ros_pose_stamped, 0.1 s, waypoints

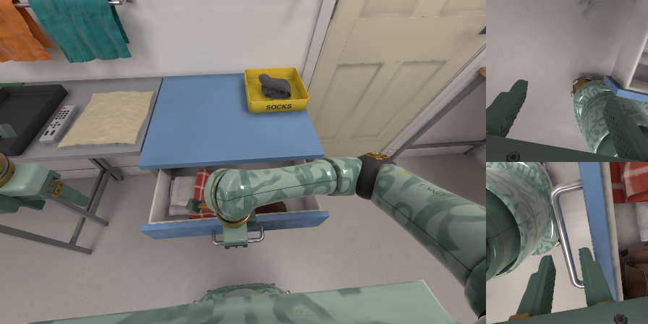R 296 1 787, -7 0 -100, 100 0 -7, 26. L 358 365 914, 8 0 -100, 0 -100 0, 80. Base. Head -5 55. Camera 172 -6 1281, 57 -5 -82, -9 -100 0
right_pose: {position: {x: 0.2963, y: 0.0013, z: 0.7866}, orientation: {x: -0.707, y: -0.706, z: 0.024, w: 0.027}}
right_gripper: {position: 0.0263}
left_pose: {position: {x: 0.3584, y: 0.3646, z: 0.9137}, orientation: {x: 0.999, y: -0.001, z: 0.041, w: 0.002}}
left_gripper: {position: 0.0797}
base: {forward: 0.0000, left: 0.0000, turn_left: 0.000}
head: {pan: -0.087, tilt: 0.961}

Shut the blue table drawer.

right_pose: {position: {x: 0.2931, y: 0.0009, z: 0.7761}, orientation: {x: -0.707, y: -0.706, z: 0.029, w: 0.034}}
left_pose: {position: {x: 0.3584, y: 0.3646, z: 0.9137}, orientation: {x: 0.999, y: 0.000, z: 0.042, w: 0.001}}
base: {forward: -0.0008, left: -0.0001, turn_left: 0.000}
